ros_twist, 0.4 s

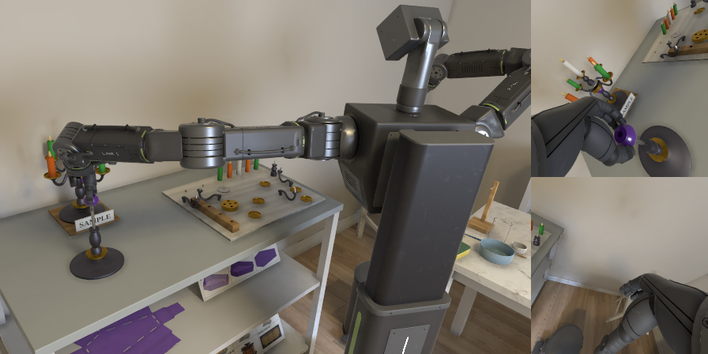R 482 -300 1184, 0 0 -100, 100 0 0, 81, tips 13 -10 103, 18 89 104, 3 90 105, -11 90 102, -24 88 86. L 189 762 1024, -7 -2 -100, -99 -10 7, 30, tips 13 -17 104, 21 -60 105, 5 -59 105, -9 -36 47, -18 -35 43. Base. Camera -803 594 1543, 87 -25 -42, -24 -97 9

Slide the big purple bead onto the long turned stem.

right_twist: {linear: {x: 0.000, y: 0.000, z: 0.000}, angular: {x: 0.00, y: 0.00, z: 0.00}}
right_gripper: {position: 0.081}
right_thumb: {thumb_x: 0.000, thumb_y: 0.000, thumb_z: 0.000}
right_index: {index_x: 0.000, index_y: 0.000, index_z: 0.000}
right_middle: {middle_x: 0.000, middle_y: 0.000, middle_z: 0.000}
right_ring: {ring_x: 0.000, ring_y: 0.000, ring_z: 0.000}
right_little: {little_x: 0.000, little_y: 0.000, little_z: 0.000}
left_twist: {linear: {x: 0.001, y: 0.000, z: -0.019}, angular: {x: -0.02, y: 0.10, z: -0.01}}
left_gripper: {position: 0.015}
left_thumb: {thumb_x: 0.000, thumb_y: 0.000, thumb_z: 0.000}
left_index: {index_x: 0.000, index_y: 0.000, index_z: 0.000}
left_middle: {middle_x: 0.000, middle_y: 0.000, middle_z: 0.000}
left_ring: {ring_x: 0.000, ring_y: 0.000, ring_z: 0.000}
left_little: {little_x: 0.000, little_y: 0.000, little_z: 0.000}
cmd_vel: {linear: {x: 0.000, y: 0.000}, angular: {z: 0.000}}
